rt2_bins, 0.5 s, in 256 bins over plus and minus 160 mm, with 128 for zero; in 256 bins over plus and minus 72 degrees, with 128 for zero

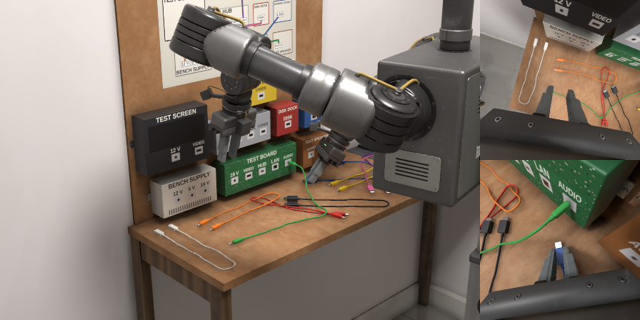R 554 -251 16, 38 43 -82, 75 -66 0, 14. L 534 159 215, 26 -3 -97, -9 -100 0, 26. Base. Camera -485 1358 780, 59 -73 -35, -78 -63 -2

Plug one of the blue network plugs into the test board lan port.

0 121 150 194 128 128 99 237 128 128 128 128 128 128 194 128 128 128
